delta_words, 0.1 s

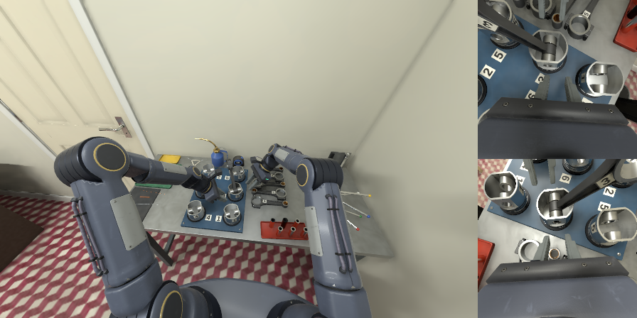R 55 649 517, -55 82 -18, -32 -1 95, 30. L -75 652 449, 52 84 17, 32 0 -95, 30. Camera 699, 0 67 74, 100 0 0

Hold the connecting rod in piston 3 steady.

R right 0 L right 4 down 5 away 1
